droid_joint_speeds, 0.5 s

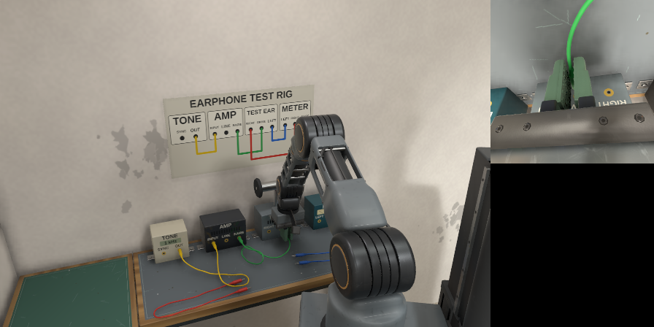R joints 70 57 84 1 33 -10, 248 -508 822, 4 -9 -100, 88 48 -1, 8. Torso joints 541. Base. Camera 170 579 1526, 18 -91 -38, -98 -18 -3

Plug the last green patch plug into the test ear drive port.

[0.00, 0.04, -0.10, 0.02, 0.05, -0.01, 1.00, 0.000, 0.000, 0.000, 0.000]
